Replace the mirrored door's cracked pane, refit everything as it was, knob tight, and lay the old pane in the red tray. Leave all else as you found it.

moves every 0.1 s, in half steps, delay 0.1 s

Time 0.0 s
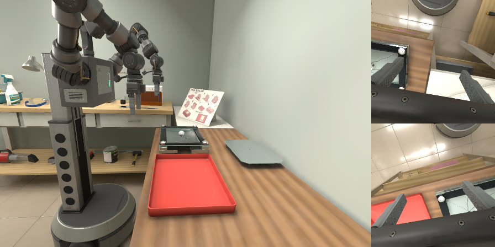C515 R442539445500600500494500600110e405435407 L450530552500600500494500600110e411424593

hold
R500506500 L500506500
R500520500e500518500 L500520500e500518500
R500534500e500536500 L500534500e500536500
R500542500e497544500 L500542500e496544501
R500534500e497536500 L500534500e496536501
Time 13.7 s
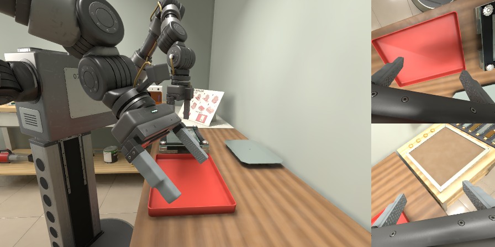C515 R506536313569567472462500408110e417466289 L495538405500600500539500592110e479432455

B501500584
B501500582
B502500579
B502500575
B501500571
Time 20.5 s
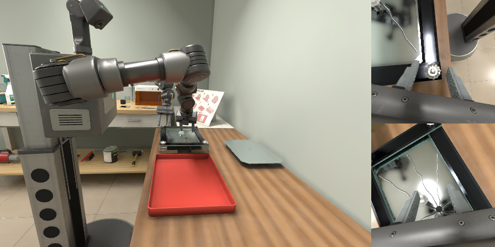C515 R503573490507586551599502483054e504489398 L464577521492587451401500517054e419494585

L501502501500500500460
hold
L501502501499500501461
L503502503
L503498503
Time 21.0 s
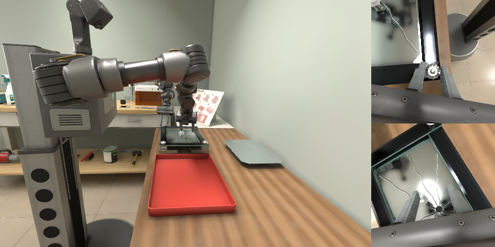C515 R503573490507586551599502483054e504489398 L464577521492587451401500517028e419494585

L503494503
L503488503
L503482503
L503472503
L503464503
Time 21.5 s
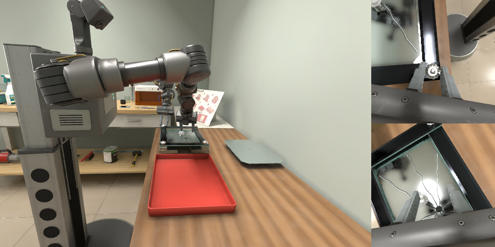C515 R503573490507586551599502483054e504489398 L464576521492586451401500516028e419494585

L518466505500492500500
R500524500 L549458512500480500500
L590458524500462500500
L623468531500444500500e529488487
L643484538500428500500e536496486
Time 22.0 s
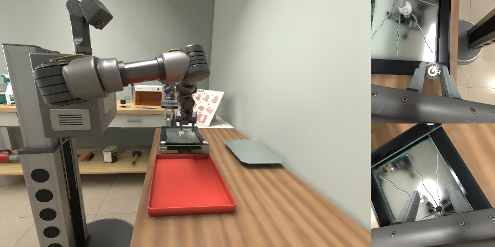C515 R503573490507586551599502483054e504489398 L476566524501587450400500499028e419490585

L647494539500420500500e542502483
L645500541500414500500e543506482
L642500543500412500500
L638504542501412499500
L637508543501412499500
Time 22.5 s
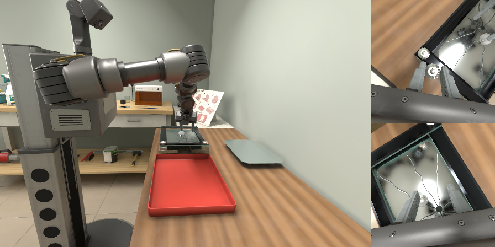C515 R503573490507586551599502483054e504489398 L510564533531587461423499436028e429490580

L637520543501412499500
L637534546501414499500
L625556543501418499500
L607582537501426499500e591548431
L575594529501442499500e572552440
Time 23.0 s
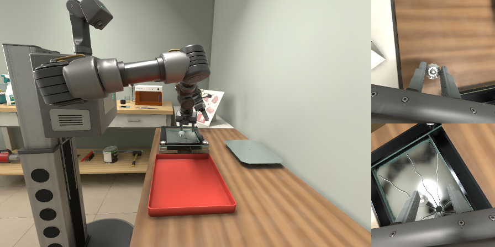C515 R503573490507586551599502483054e504489398 L542571543549587491484499401028e449495569

L540590517501460499500
L517570509501476499500
L504552504
L501532501
L501518501
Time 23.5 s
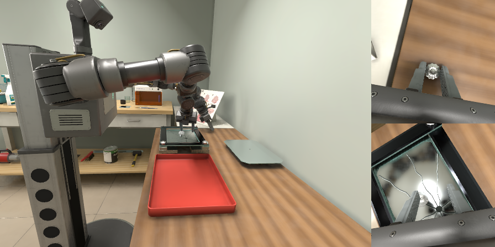C515 R503573490507586551599502483054e504489398 L549588546550587505509500400028e459505559

hold
hold
L501504501499500501526
hold
hold
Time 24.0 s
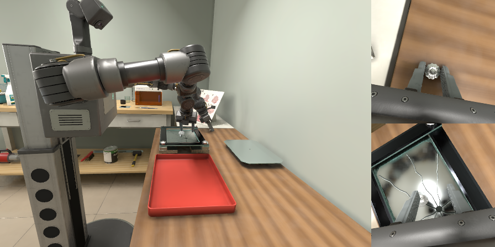C515 R503573490507586551599502483054e504489398 L549589546550587505509500400030e460507559

hold
hold
L501494504
L501476504
L499442499500508500500
L488416490500520500500
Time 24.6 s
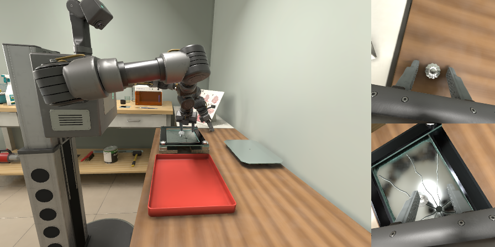C515 R503573490507586551599502483054e504489398 L549587546549587504509500400054e459505559

L459400473500534500500
L424406456500546500500
L391442440500552500500
L374484433499552501500e417478560
L389528441499542501500e440508544
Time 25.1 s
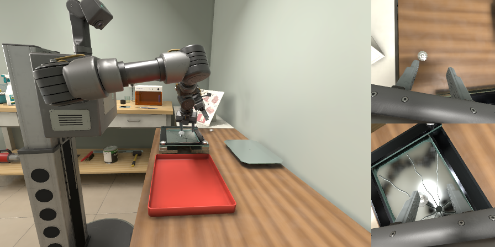C515 R503573490507586551599502483054e504489398 L536566538550586491481501402054e447493570

L421552455499530501500e463524528
L459556475499518501500
L483546491
L500530500
L501524501
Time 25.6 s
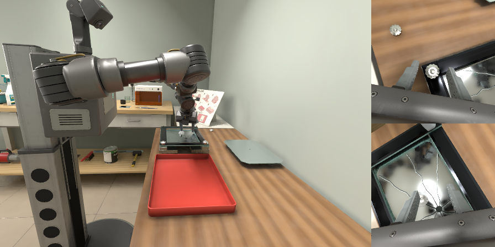C515 R503573490507586551599502483054e504489398 L518574529546586480459501409054e438496577

L503516500
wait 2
L503502503
hold
L503502503499500501460
L503502503499500501460
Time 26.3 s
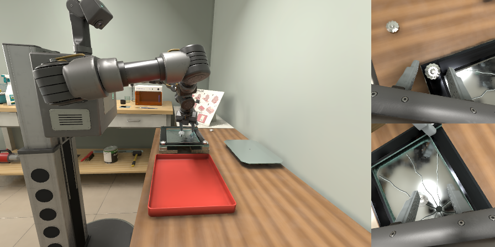C515 R503573490507586551599502483054e504489398 L518577528546587479458500409054e438498577

L501502501500500500460
L501502501500500500460
L501502501500500500465
hold
L503500503
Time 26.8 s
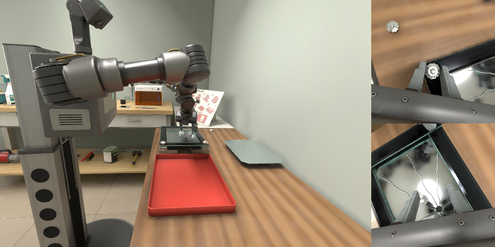C515 R503573490507586551599502483054e504489398 L518577528546587479458500409029e438498577

L503494503
L503488503
L503482503
L503472503
L501468501
L521464500
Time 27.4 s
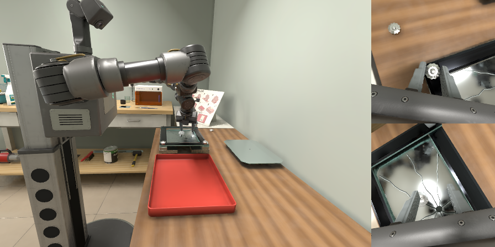C515 R503573490507586551599502483054e504489398 L518574529546586479459500409029e438497577

L557452497
L601454495
L635474493e595482424
L646516491e606504409
L638560494
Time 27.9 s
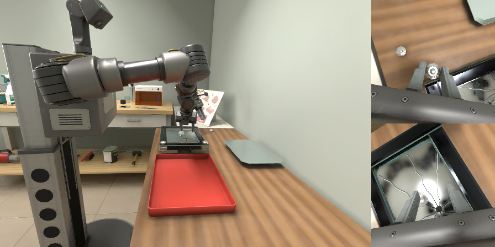C515 R503573490507586551599502483054e504489398 L534564527545587479458499409029e449491568

L604594495
L562608500
L528596501
L508566503
L503540503
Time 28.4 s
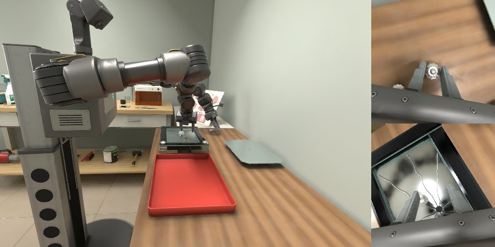C515 R503573490507586551599502483054e504489398 L556583526545587479458500409029e466504551

L501526501
L501520501
hold
hold
L501506501
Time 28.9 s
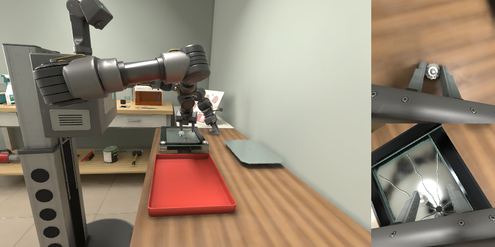C515 R503573490507586551599502483054e504489398 L556589526546586479458500409029e466508550

hold
L501506501499500501525
hold
hold
hold
hold
